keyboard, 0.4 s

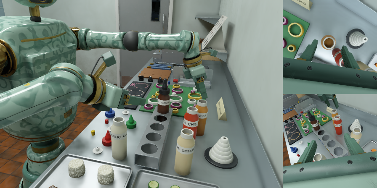R -23 243 543, 64 41 65, 71 0 -70, 72. L 246 314 765, 37 93 0, 0 0 -100, 62. Base. Camera 1387, 1 39 92, 100 -2 0

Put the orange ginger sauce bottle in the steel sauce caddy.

L> d2 f6
